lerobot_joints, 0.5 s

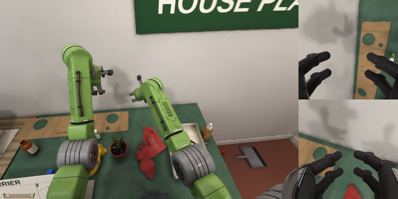R joints -16 0 81 25 24 -76 107, 698 -11 1126, 63 22 -74, 34 -94 1, 21, tips 18 -18 147, 18 18 147, -18 18 147, -18 -18 147. L joints -2 22 53 64 49 -135 52, 680 179 1246, 53 0 -85, -85 0 -53, 65, tips 18 40 142, 18 -40 142, -18 -40 142, -18 41 141. Torso joints 835. Base. Head -6 45. Camera 115 -8 1683, 70 -8 -71, -11 -99 0
{"right_j1.pos": -15.9, "right_j2.pos": 0.0, "right_j3.pos": 81.4, "right_j4.pos": 24.9, "right_j5.pos": 23.9, "right_j6.pos": -75.8, "right_j7.pos": 106.9, "right_grip.pos": 16, "right_thumb_x.pos": 18.4, "right_thumb_y.pos": -18.4, "right_thumb_z.pos": 146.6, "right_index_x.pos": 18.4, "right_index_y.pos": 18.1, "right_index_z.pos": 146.5, "right_middle_x.pos": -18.4, "right_middle_y.pos": 18.0, "right_middle_z.pos": 146.8, "right_ring_x.pos": -18.4, "right_ring_y.pos": -18.1, "right_ring_z.pos": 146.6, "left_j1.pos": -2.4, "left_j2.pos": 21.6, "left_j3.pos": 53.2, "left_j4.pos": 63.8, "left_j5.pos": 49.1, "left_j6.pos": -135.1, "left_j7.pos": 51.9, "left_grip.pos": 51, "left_thumb_x.pos": 18.4, "left_thumb_y.pos": 40.3, "left_thumb_z.pos": 141.8, "left_index_x.pos": 18.4, "left_index_y.pos": -40.4, "left_index_z.pos": 141.9, "left_middle_x.pos": -18.4, "left_middle_y.pos": -40.4, "left_middle_z.pos": 141.9, "left_ring_x.pos": -18.4, "left_ring_y.pos": 40.5, "left_ring_z.pos": 141.5, "t1.pos": 834.8, "forward.pos": 0.0, "left.pos": 0.0, "turn_left.pos": 0.0, "pan.pos": -6.3, "tilt.pos": 45.4}

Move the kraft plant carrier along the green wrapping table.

{"right_j1.pos": -17.5, "right_j2.pos": 1.3, "right_j3.pos": 77.9, "right_j4.pos": 24.2, "right_j5.pos": 21.5, "right_j6.pos": -72.1, "right_j7.pos": 107.2, "right_grip.pos": 16, "right_thumb_x.pos": 18.4, "right_thumb_y.pos": -18.6, "right_thumb_z.pos": 146.7, "right_index_x.pos": 18.4, "right_index_y.pos": 17.9, "right_index_z.pos": 147.1, "right_middle_x.pos": -18.4, "right_middle_y.pos": 17.9, "right_middle_z.pos": 147.1, "right_ring_x.pos": -18.4, "right_ring_y.pos": -17.9, "right_ring_z.pos": 147.1, "left_j1.pos": -2.3, "left_j2.pos": 21.6, "left_j3.pos": 53.2, "left_j4.pos": 63.8, "left_j5.pos": 49.1, "left_j6.pos": -135.1, "left_j7.pos": 51.9, "left_grip.pos": 52, "left_thumb_x.pos": 18.4, "left_thumb_y.pos": 40.4, "left_thumb_z.pos": 141.8, "left_index_x.pos": 18.4, "left_index_y.pos": -40.8, "left_index_z.pos": 141.5, "left_middle_x.pos": -18.4, "left_middle_y.pos": -40.8, "left_middle_z.pos": 141.5, "left_ring_x.pos": -18.4, "left_ring_y.pos": 40.9, "left_ring_z.pos": 141.5, "t1.pos": 834.8, "forward.pos": 0.2, "left.pos": 0.0, "turn_left.pos": 0.0, "pan.pos": -6.3, "tilt.pos": 45.4}
